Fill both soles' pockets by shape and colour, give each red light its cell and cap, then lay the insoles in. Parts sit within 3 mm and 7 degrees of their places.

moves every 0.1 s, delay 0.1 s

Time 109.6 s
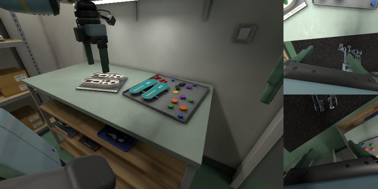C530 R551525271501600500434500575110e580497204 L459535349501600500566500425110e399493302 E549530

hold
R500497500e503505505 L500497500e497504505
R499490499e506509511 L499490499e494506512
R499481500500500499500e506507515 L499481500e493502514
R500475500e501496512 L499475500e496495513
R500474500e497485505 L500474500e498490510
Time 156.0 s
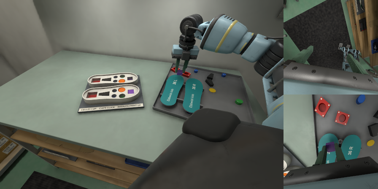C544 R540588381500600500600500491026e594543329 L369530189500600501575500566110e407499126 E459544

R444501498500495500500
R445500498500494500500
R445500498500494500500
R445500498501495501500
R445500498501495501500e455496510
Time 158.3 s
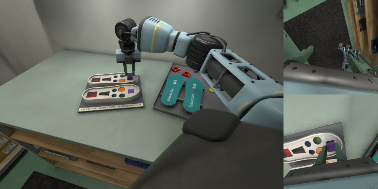C544 R481592378500600500599500511026e548543339 L369529189500600501575500566110e407499126 E459544

R499503500
R499504500
R500504500
R500505500
R500505500
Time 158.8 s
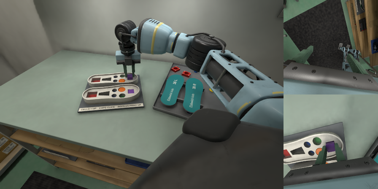C544 R480594378500600500599500511026e548544339 L369529189500600501575500566110e407499126 E459544

R500505500
R500505500
R500505500
R500504500
hold
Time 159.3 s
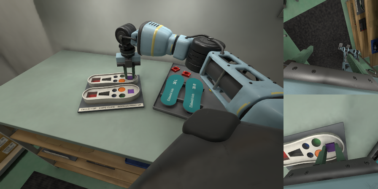C544 R480596378500600500599500511026e548545339 L369529189500600501575500566110e407499126 E459544

hold
R501501500500499500510
R500501500500499500506
hold
R500501500
R500498500
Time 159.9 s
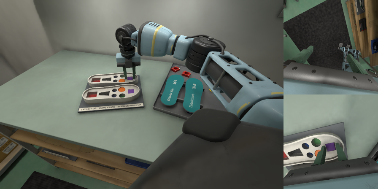C544 R480596378500600500599500512032e548545339 L369529189500600501575500566110e407499126 E459544

R500493500
R503487499500500500507
R507484496
R515487491
R525493485
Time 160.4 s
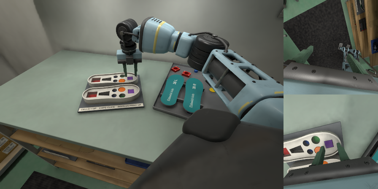C544 R484590376500600501599500512039e552543339 L369529189500600501575499566110e407499126 E459544

R535498480
R543500476499500500500
R547501473
R548500472
R548500472e552498483
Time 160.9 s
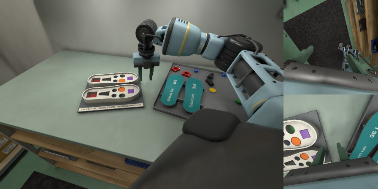C544 R506590363500600501599500512039e579544336 L369529189500600501575499566110e407499126 E459544

R548500472e550495480
R549500472
R549501472
R548500473
R548500473
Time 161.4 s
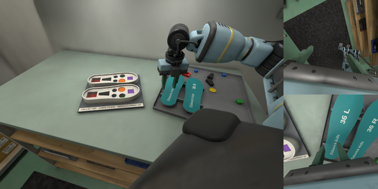C544 R532590349500600501599500512039e605543322 L369529189500600501575499566110e407499126 E459544

R548499472
R548500472
R548500472
R548500473
R547500473e530500445
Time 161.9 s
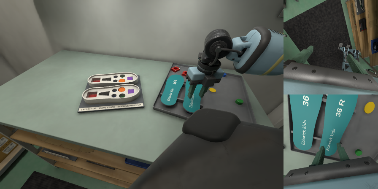C544 R558590334500600501599500512039e627541297 L369529189500600501575499566110e407499126 E459544

R546500473e526504443
R542500476
R536500479
R529504483499500500500
R521508488
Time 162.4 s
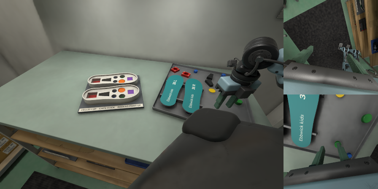C544 R579591322500600500599500512039e636543270 L368530189500600501575499566110e407499126 E459544

R513512493e503504481
R506513497
R502510499
R500505500
hold
